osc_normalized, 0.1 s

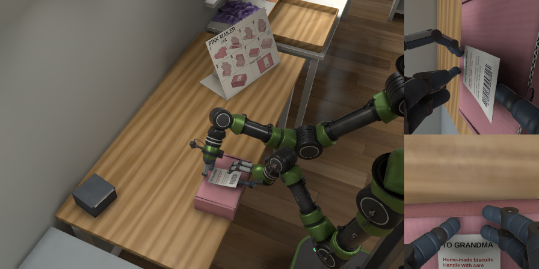R 656 63 873, 11 3 -99, 13 -99 -2, 22, tips 0 -21 146, 12 20 147, -12 16 145. L 540 60 899, 86 1 -51, -51 -1 -86, 45, tips 0 31 146, 12 -31 147, -12 -31 147. Base. Camera 278 949 2156, 27 -61 -75, -91 -41 0

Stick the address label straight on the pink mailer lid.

[0.000, 0.000, 0.000, 0.000, 0.000, 0.000, 0.57, 0.000, 0.000, 0.000, 0.000, 0.000, 0.000, 0.000, 0.000, 0.000, 0.000, 0.000, 0.000, 0.000, 0.000, 0.000, 0.29, 0.000, 0.000, 0.000, 0.000, 0.000, 0.000, 0.000, 0.000, 0.000, 0.000, 0.000, 0.000]
